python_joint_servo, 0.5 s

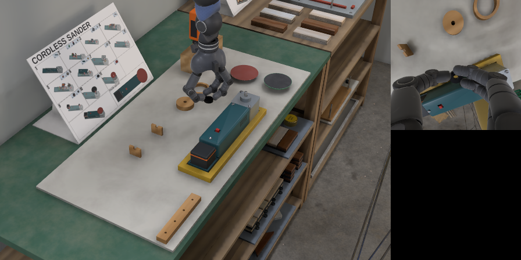R joints 92 42 -122 108 -60 -7 -67, 683 -254 111, 1 1 -100, -76 -65 -1, 12, tips 0 -22 159, 15 4 159, -15 21 161. Torso joints 932. Base. Camera 438 1167 1158, 15 -76 -63, -98 -19 0
arm.servo_j([1.613, 0.725, -2.131, 1.877, -1.044, -0.131, -1.174])
arm.gripper.move(0.012)
arm.move_thumb(0.000, -0.022, 0.159)
arm.move_index(0.015, 0.004, 0.159)
arm.move_middle(-0.015, 0.021, 0.161)
torso.move(0.932)
base.move(0.000, 0.000, 0.000)

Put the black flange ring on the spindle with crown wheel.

arm.servo_j([1.630, 0.897, -2.141, 2.109, -1.078, -0.201, -1.139])
arm.gripper.move(0.000)
arm.move_thumb(0.000, -0.017, 0.157)
arm.move_middle(-0.015, 0.015, 0.159)
